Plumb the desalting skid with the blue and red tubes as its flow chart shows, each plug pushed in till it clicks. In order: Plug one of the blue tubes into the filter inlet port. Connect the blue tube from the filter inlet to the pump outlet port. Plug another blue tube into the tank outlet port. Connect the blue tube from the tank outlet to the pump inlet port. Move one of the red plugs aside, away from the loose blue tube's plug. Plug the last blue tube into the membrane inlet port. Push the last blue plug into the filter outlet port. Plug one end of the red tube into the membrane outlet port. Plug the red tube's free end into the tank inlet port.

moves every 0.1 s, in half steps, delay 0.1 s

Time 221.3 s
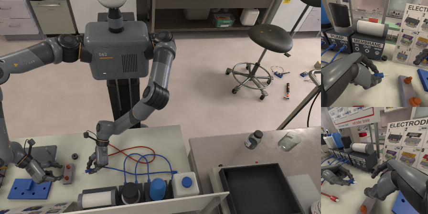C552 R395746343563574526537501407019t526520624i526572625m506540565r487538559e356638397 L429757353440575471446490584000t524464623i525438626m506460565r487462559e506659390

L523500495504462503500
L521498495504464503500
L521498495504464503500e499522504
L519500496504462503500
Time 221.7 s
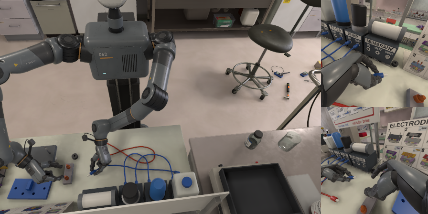C552 R395746343563574526537501407019t526520624i526572625m506540565r487538559e356638397 L434757351450574456424486563000t524464623i525438626m506460565r487462559e505662391

L519500496504462503500
L517500496504464503500
L519500496504464503500
L519500496504462503500
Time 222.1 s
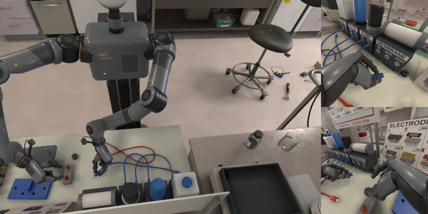C552 R395746343563574526537501407019t526520624i526572625m506540565r487538559e356638397 L439757350462575446410482539000t524464623i525438626m506460565r487462559e505667392

L519500496501462504500
L519500494501464504500
L521500495501464504500
L521500493501462504500e498526512
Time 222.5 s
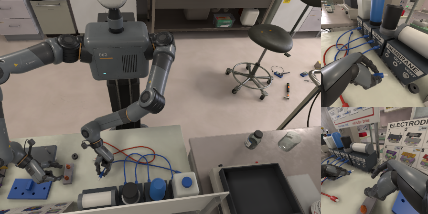C552 R395746343563574526537501407019t526520624i526572625m506540565r487538559e356638397 L444757348476575438403478512000t523464623i525438626m506460565r487462559e503671394

L527502492501462504500e503526510
L536502489501466504500e507516505
L543500484500478502500
L547502482500488500500
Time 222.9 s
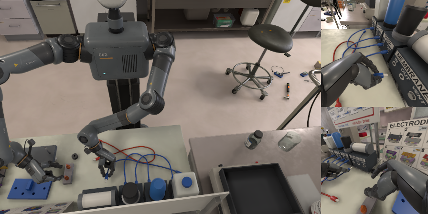C552 R395746343563574526537501407019t526520624i526572625m506540565r487538559e356638397 L450757346491575434404475485000t523464623i525438626m506460565r487462559e503675395

L530502488
L511500495
hold
hold
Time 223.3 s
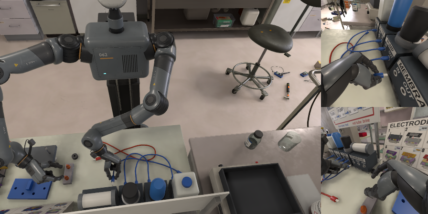C552 R396746343563574526537501407019t526520624i526572625m506540565r487538559e356638397 L457758344494575434405474480000t523464623i525438626m506460565r487462559e507675395

hold
hold
L501496490504496501500
L500492482506494501500
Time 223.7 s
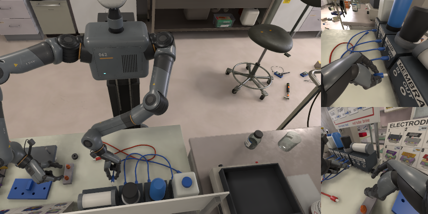C552 R395746343563574526537501407019t526520624i526572625m506540565r487538559e356638397 L457758344494575434405475480000t523464623i525438626m506460565r487462559e507675395

L499492478508492501500
L499492478508492501500
L500494482
L502498486
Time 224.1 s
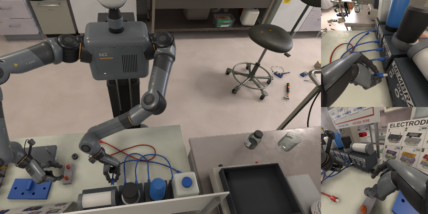C552 R395746343563574526537501407019t526520624i526572625m506540565r487538559e356638397 L457756339497578438407475473000t523464623i525438626m506460565r487462559e505674395

L502500488
L501500490
hold
hold
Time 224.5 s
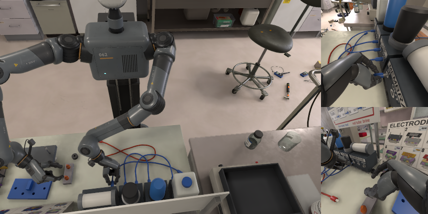C552 R396746343563574526537501407019t526520624i526572625m506540565r487538559e356638397 L457756336497578438407475473000t523464623i525438626m506460565r487462559e503674395

hold
hold
L501500492
L502500484
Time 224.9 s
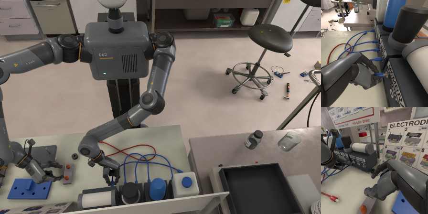C552 R395746343563574526537501407019t526520624i526572625m506540565r487538559e356638397 L457756336497578438407475473000t524463623i525438626m506460565r487462559e503674395

L502498482
L502500482e497508504
Le497510504
L501500490
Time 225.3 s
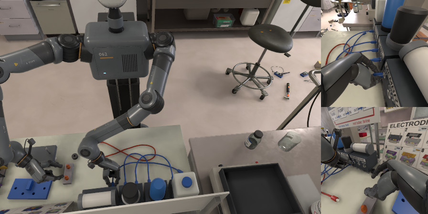C552 R395745344563574525537500407019t526520624i526572625m506540565r487538559e356638397 L457755334497578438407475473000t523462623i525437626m506460565r487462559e503675396

hold
hold
L501500496500500500500
L500500500
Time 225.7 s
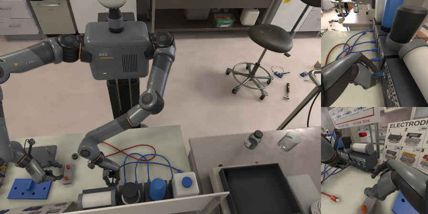C552 R395745344563574525537500407019t526520624i526572625m506540565r487538559e356638397 L457756334497579438407475473000t523462623i525437626m506460565r487462559e503676396

L500500500
L500500500
hold
hold
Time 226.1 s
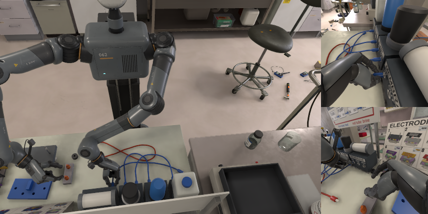C552 R395746343563574526537501407019t526520624i526572625m506540565r487538559e356638397 L457756334497579438407475472000t523462623i525437626m506460565r487462559e503676396

Lt505513500i500496500
Lt508517499i501493500
Lt510518498i501491500
Lt501508500i500496500
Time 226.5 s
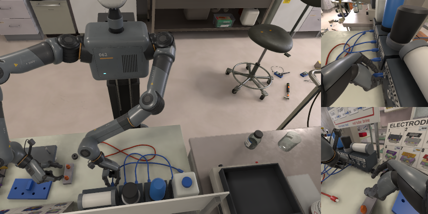C552 R395746343563574526537501407019t526520624i526572625m506540565r487538559e356638397 L457756334497579438407475473008t528471623i525434626m506460565r487462559e503676396

Lt496499502i500501500
Lt494496502i500503499
hold
hold
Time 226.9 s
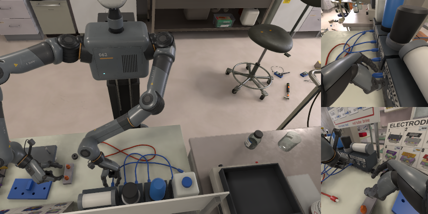C552 R395746343563574526537501407019t526520624i526572625m506540565r487538559e356638397 L457756334497579438407475473015t527478624i525431625m506460565r487462559e503676396

hold
L498508514
L497516526
L499512520
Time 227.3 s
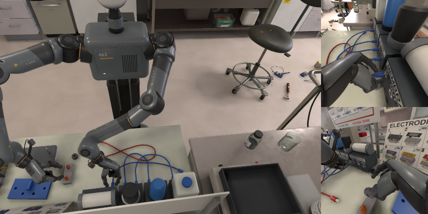C552 R395746343563574526537501407019t526520624i526572625m506540565r487538559e356638397 L457757336497579438407475473014t526476624i525432625m506460565r487462559e503676396

hold
hold
hold
L500500500t499488500i499507500
Lt499487500i499513497
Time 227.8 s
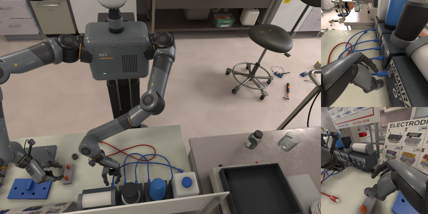C552 R395746343563574526537501407019t526520624i526572625m506540565r487538559e356638397 L457758338497579438407475473014t526476624i525432625m506460565r487462559e504677396

Li499514496
L500500500t500495500i499514495
Lt500494499i499514494
Lt501490498i499514493
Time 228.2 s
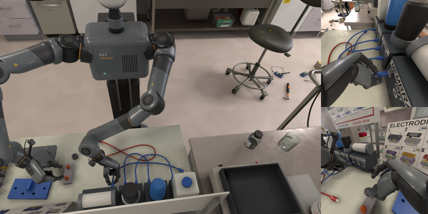C552 R395746343563574526537501407019t526520624i526572625m506540565r487538559e356638397 L457758338497579438407475473000t525467625i524443623m506460565r487462559e504677396

Lt501485497i499514493
Lt502481495i499514493
Lt503481494
Lt504483494i499513494
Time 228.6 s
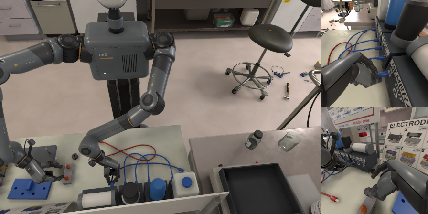C552 R395746343563574526537501407019t526520624i526572625m506540565r487538559e356638397 L457758338497579438407475473000t524464625i524447621m506460565r487462559e504677396

hold
hold
hold
L503502490
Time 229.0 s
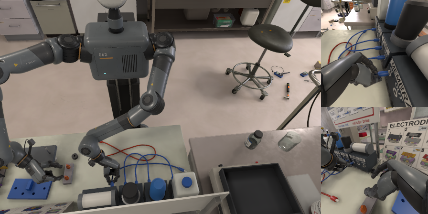C552 R395746343563574526537500407019t526520624i526572625m506540565r487538559e356638397 L456758338497579438407475473000t524462624i524447621m506460565r487462559e503677396

L507504481
L507502475
L510500471
R503502494 L512498467t502503500i499511497
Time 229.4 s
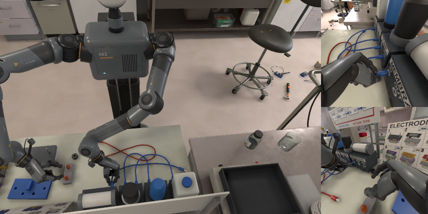C552 R395745344563574525537500407019t526520624i526572625m506540565r487538559e356638397 L456759337497579439407475473000t524461624i524447621m506460565r487462559e502677397

L515498466498498500500t504505500
L513498465t506505499i499511496
L511498463t508501499i499514493
L509498465t509496498i499514492
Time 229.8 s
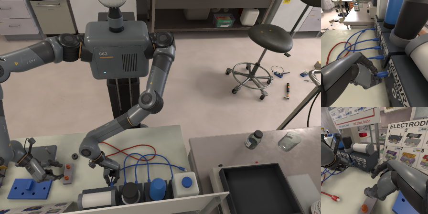C552 R396745344563574525537500407019t526520624i526572625m506540565r487538559e356638397 L457759337497579439407475472000t523467624i524450621m506460565r487462559e502678397

L507498467t507490498i499514492
L505496466
R499504494
Lt496489498i500504499
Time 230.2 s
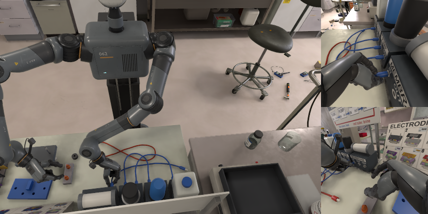C552 R396745344563574525537500407019t526520624i526572625m506540565r487538559e356638397 L457760336497579439407475472000t527469625i524451620m506460565r487462559e502678397

Lt494489498i499506498
L506496469t493489497i499509496
L501500490i499512494
L498498512t501492498i499513493
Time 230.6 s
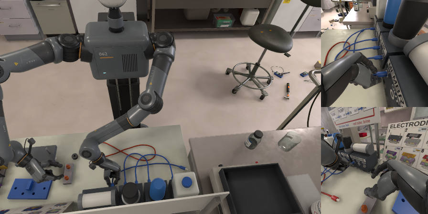C552 R395745344563574525537500407019t526520624i526572625m506540565r487538559e356638397 L457760335497579439407475472000t521463624i524449621m506460565r487462559e502678397

L496498514t506493499i499514493
Li499514492
L497498508t505493498i499511493
Li500505497
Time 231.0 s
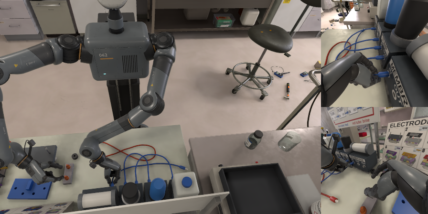C552 R396746343563574526538501407019t526520624i526572625m506540565r487538559e356638397 L457760337498579438407475472000t522462624i524452620m506460565r487462559e503678397

R500500502 Li500503499
Lt502504500i501493504
Lt502514500i501488504
Li501490502
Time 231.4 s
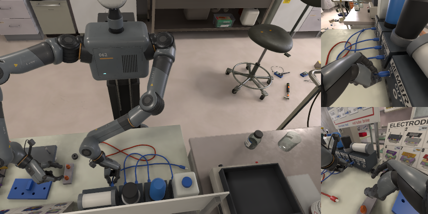C552 R395746343563574526537501407019t526520624i526572625m506540565r487538559e356638397 L457760337497579438407475472000t524463624i524450621m506460565r487462559e503678397

Li501491501
Li501491501
hold
R502500500
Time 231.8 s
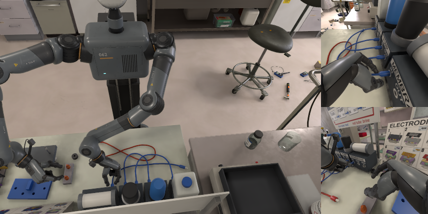C552 R395746343563574526537500407019t526520624i526572625m506540565r487538559e356638397 L457759337497579438407475472011t525475624i525436624m506460565r487462559e503678397

hold
hold
hold
L500496502
L498492502
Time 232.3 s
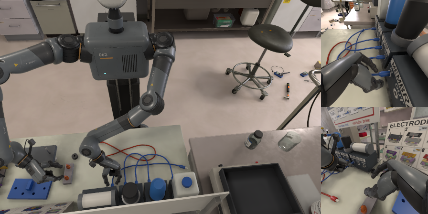C552 R396746343563574526537501407019t526520624i526572625m506540565r487538559e356638397 L457759337497579438407475472013t525476624i525432625m506460565r487462559e503678397

L498494502
hold
hold
hold
Lt500487500i499509500
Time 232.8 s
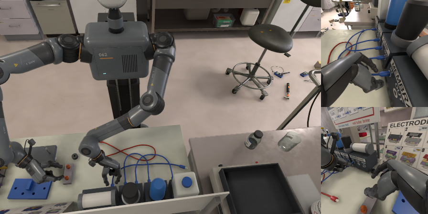C552 R396746343563574526537501407019t526520624i526572625m506540565r487538559e356638397 L457759338497579438407475472013t525476624i525432625m506460565r487462559e503677396

Li499513497
Li499514496
Li499514495
Lt500498500
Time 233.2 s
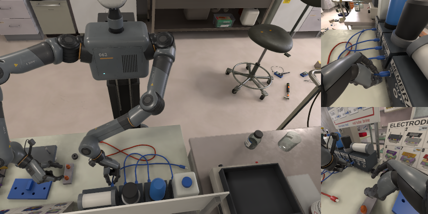C552 R396746343563574526537501407019t526520624i526572625m506540565r487538559e356638397 L457759338498579438407475472000t525464624i524445622m506460565r487462559e503677396

Lt500497500
Lt500495499
Lt501493498
R498500500 Lt501492497
Lt502491496
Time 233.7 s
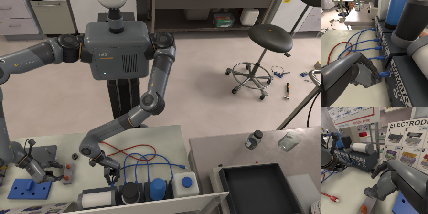C552 R396746343563574526537501407019t526520624i526572625m506540565r487538559e356638397 L457759338497579438407475472000t524464625i524448622m506460565r487462559e504677396

Lt502490496
Lt502490496
hold
Lt501491498
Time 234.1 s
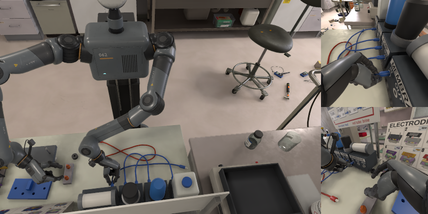C552 R395746343563574526537501407019t526520624i526572625m506540565r487538559e356638397 L456759338497579438407475472000t525462623i524448622m506460565r487462559e503677396

L502496502
L501496504t500491499
Lt500492499
Lt500493499
Lt500494498
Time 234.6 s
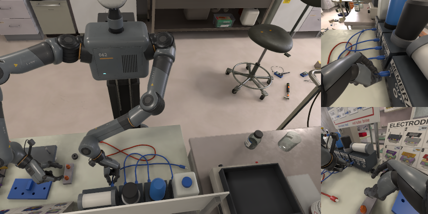C552 R395746343563574526537501407019t526520624i526572625m506540565r487538559e356638397 L457758338497579438407475473000t525461624i524448622m506460565r487462559e504677396

R502498500 Lt501496498
L502498502t501500498
R500498502 L500498502t501502498
L497496504t501502498
L497496508t502500499
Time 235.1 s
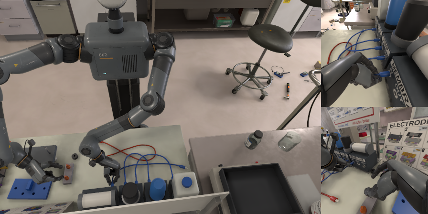C552 R396746343563574526537501407019t526520624i526572625m506540565r487538559e356638397 L457759338497579438407475472000t524463624i524449622m506460565r487462559e504677396

Lt502498500
Lt502495501
Lt501495500
L499496506t500495500
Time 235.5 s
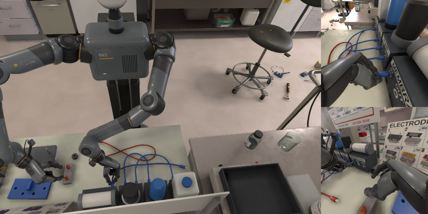C552 R396746343563574526537501407019t526520624i526572625m506540565r487538559e356638397 L457759338498579438407475472000t526464623i524449622m506460565r487462559e504677396

Lt499496499
Lt498496499
Lt500516500i501491502
Lt503513499
Lt503515498i501491501
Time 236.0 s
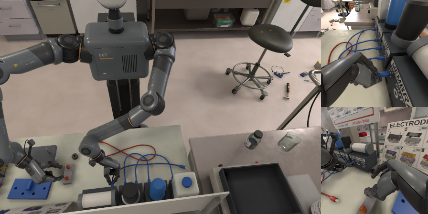C552 R395746343563574526537501407019t526520624i526572625m506540565r487538559e356638397 L457758338497579438407475472000t524465624i524446622m506460565r487462559e504677396

Lt500510499i501490501
Lt499505500i501490501
Lt499501501i501491501
hold
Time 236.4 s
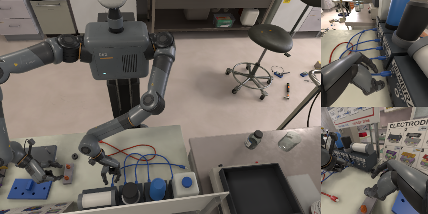C552 R395746344563574526537500407019t526520624i526572625m506540565r487538559e356638397 L456758339497578438407475472016t526480623i525435624m506460565r487462559e504677396

R502500500
hold
hold
hold
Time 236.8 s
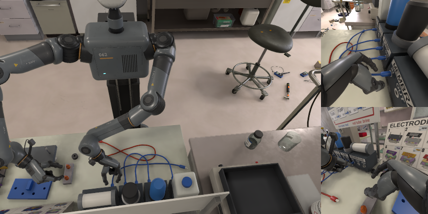C552 R396746343563574526537501407019t526520624i526572625m506540565r487538559e356638397 L456758339497578438407475472020t526480624i526428625m506460565r487462559e504677396

hold
hold
L500502500
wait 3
R528500504 L498478512
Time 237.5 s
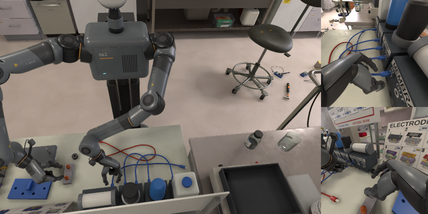C552 R396746343563574526537501407019t526520624i526572625m506540565r487538559e356638397 L457758339498579438407475472019t526480624i526428625m506460565r487462559e504677396

R553498509498498500500 L503456525500498500500
R543498508 L520440533502492498500
R516498502 L540434536503484494500
L558444530503480492500e545460482
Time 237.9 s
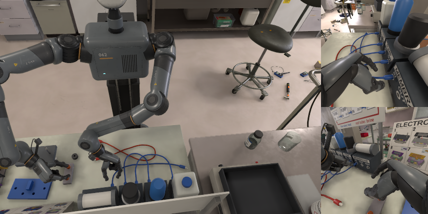C552 R403746344563574526538500408019t526520624i526572625m506540565r487538559e357637396 L458750343499579439408476470019t526480624i526428625m506460565r487462559e509674394

L571460524505476493500e541440479
L582472519507474493500e539430481
R500500500 L586482518507474493500e536434487
L591488516507474493500e537444493
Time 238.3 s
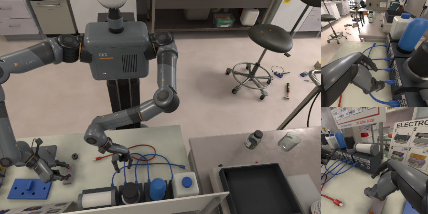C552 R403746344563574526538500408019t526520624i526572625m506540565r487538559e357638396 L473741349513580442413481454019t526480624i526428625m506460565r487462559e519662390

L591490514507474493500e544460500
L591494512507474495500e552480505
L591500510507474495500e552490507
L591504510507474495500
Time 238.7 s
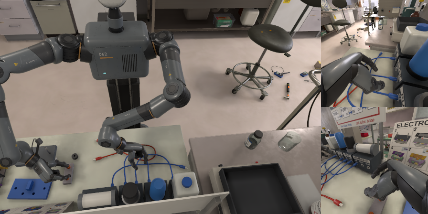C552 R403746344563574526538500408019t526520624i526572625m506540565r487538559e357637396 L493739353526582449423486438019t526480624i526428625m506460565r487462559e529653389

L589504510507474495500
L589508510509474495500
L589516510509476495500
L587524510509476495500
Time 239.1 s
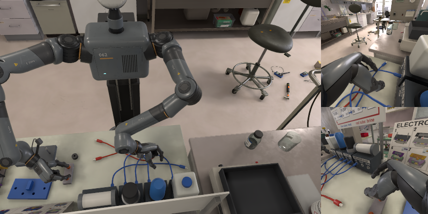C552 R403746344563574526538500408019t526520624i526572625m506540565r487538559e357637396 L514740355538583460436493424019t526480624i526428625m506460565r487462559e540652392

L584532509506476497500
L574546508506476497500
L562558506506476497500
L542560506506484499500e492536503
